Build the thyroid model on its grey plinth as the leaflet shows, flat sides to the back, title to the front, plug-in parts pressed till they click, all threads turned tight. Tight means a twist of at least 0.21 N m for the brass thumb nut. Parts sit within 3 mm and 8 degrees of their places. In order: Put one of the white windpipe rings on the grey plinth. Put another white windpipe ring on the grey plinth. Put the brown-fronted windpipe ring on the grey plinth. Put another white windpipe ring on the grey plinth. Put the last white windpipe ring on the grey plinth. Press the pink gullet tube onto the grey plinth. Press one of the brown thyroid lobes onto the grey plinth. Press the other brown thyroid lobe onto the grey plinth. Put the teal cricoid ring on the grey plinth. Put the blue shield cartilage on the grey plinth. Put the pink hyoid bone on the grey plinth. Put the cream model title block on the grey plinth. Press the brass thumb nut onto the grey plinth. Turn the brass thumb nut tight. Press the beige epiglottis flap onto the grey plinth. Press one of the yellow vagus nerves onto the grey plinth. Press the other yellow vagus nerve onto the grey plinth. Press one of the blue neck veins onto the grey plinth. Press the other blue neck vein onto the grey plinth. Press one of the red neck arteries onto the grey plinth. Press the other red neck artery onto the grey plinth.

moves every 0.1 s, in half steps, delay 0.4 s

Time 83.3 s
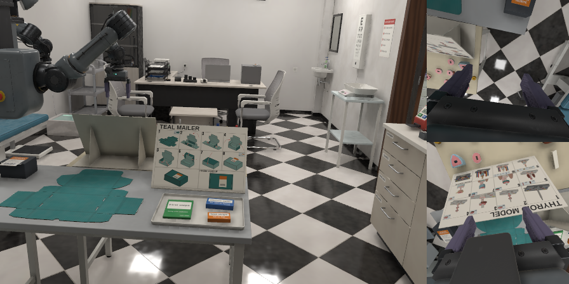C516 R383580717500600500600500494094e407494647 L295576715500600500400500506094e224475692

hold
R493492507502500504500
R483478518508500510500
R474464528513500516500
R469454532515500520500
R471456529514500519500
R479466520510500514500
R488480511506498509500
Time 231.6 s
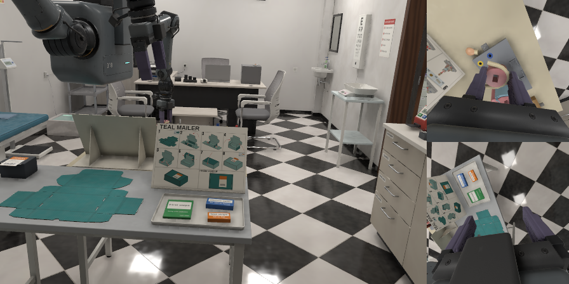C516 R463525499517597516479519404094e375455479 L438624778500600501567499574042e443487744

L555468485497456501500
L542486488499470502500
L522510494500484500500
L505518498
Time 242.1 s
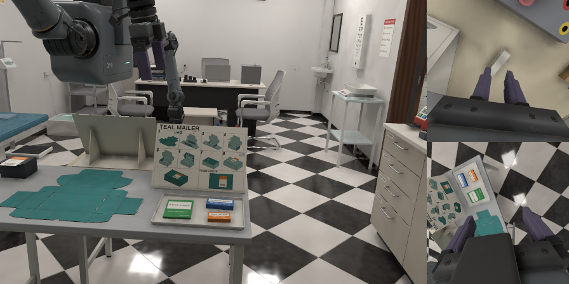C516 R463525499517597516479519404094e375455479 L458653728508600498596493526028e441510747

L503492499485440494500
L501498498485444494500
L500504500487454494500
L500510500489464495500
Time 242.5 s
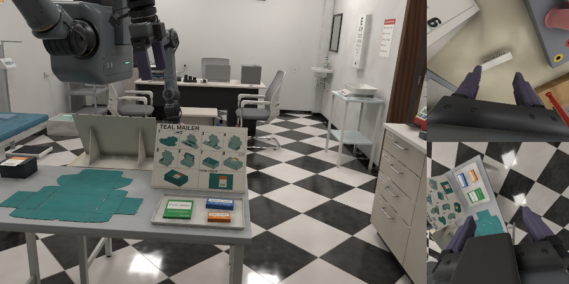C516 R463525499517597516479519404094e375455479 L459650728516599496572491569068e442507747

L503516499493476497500
L503518499496488498500
L500512500
hold
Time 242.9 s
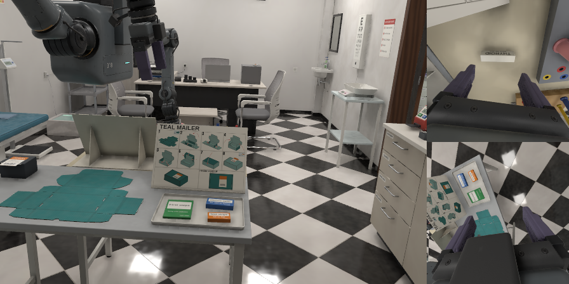C516 R463525499517597516479519404094e375455479 L459649728523597494537497593092e441507747

hold
L500514500
L500530500
L498540499
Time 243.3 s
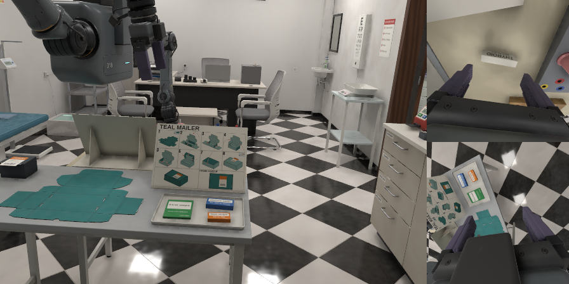C516 R463525499517597516479519404094e375455479 L459652727525597493525500597094e439511747

L498542499
L498534499
L500522500500500500460
L500510500500500500460
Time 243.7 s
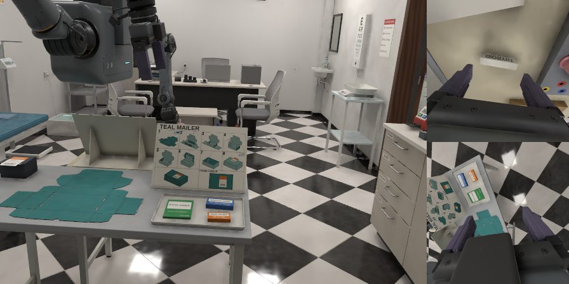C516 R463525499517597516479519404094e375455479 L459656728525597493525500597094e438514747

L500504500500500500460
L500500500500500500460
L502500501500500500490
L500500500500500500490
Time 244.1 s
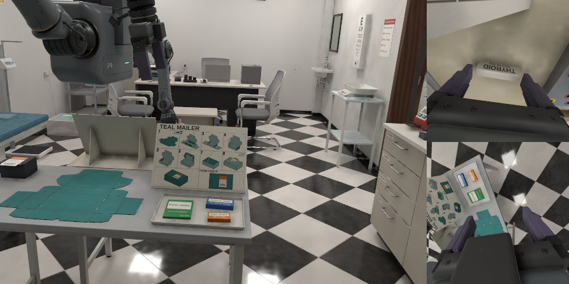C516 R463525499517597516479519404094e375455479 L459663727525597493526500597094e434522747

L500496500500500500490
L500478500
L502456501502504501500
L501430503501510503500
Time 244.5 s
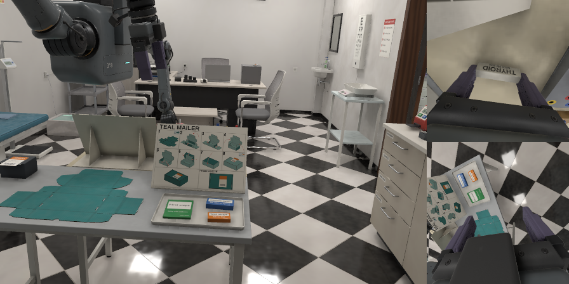C516 R463525499517597516479519404094e375455479 L459663728525597493526500597079e434522747

L499408502501516503500
L500394511501524503500e567390477
L499390522501528503500e571384464
L500394539501532503500e564392454
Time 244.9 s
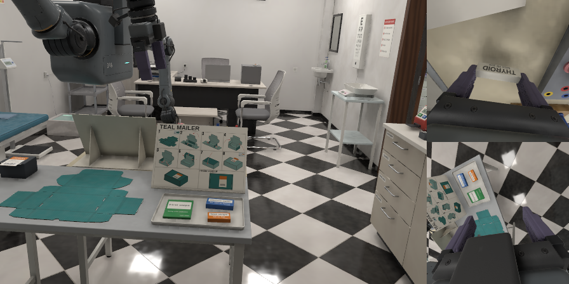C516 R463525499517597516479519404094e375455479 L459656727525597494528499596079e436517747

L498402558501534503500
L496410573501536503500
L498418582501540503500
L501426588501540503500
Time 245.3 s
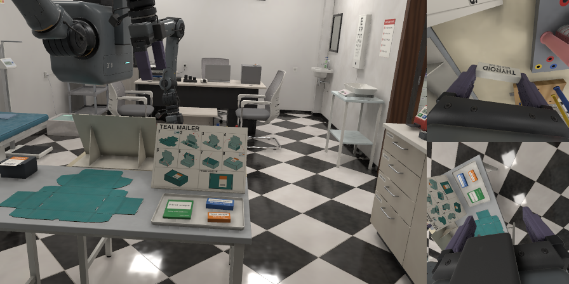C516 R463525499517597516479519404094e375455479 L459633731521597491545499589079e450493743

L499432591499540502500
L498438598499542502500e505492493
L499450602499542502500e499510506
L498480602497540501500e486536527
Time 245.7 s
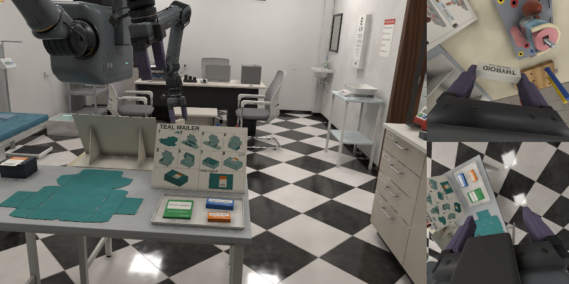C516 R463525499517597516479519404094e375455479 L459616745516598487566499575079e458476733

L496516597498538499500
L497560571498538499500
L498596543498538499500
L497616521498534499500
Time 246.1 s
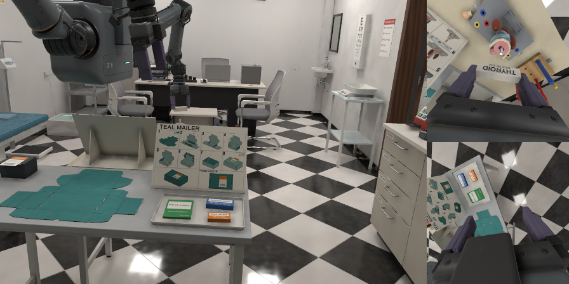C516 R463525499517597516479519404094e375455479 L459601769509598482588501547079e459473731

L499616508499530497500
L499592502499524497500
L500568500501516498500
L502558501501512498500
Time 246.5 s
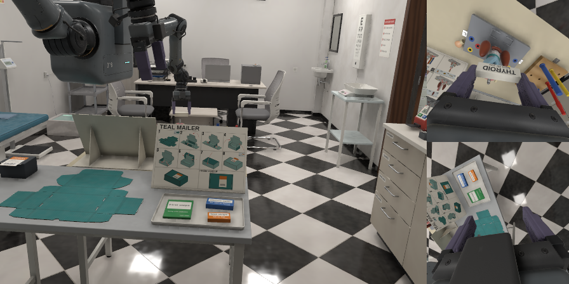C516 R463525499517597516479519404094e375455479 L458616783503597477598502519079e452491741

L499554502500510500500
L497548501500508500500e455564502
L500544496500508500500e477572497
L505546493498510499500
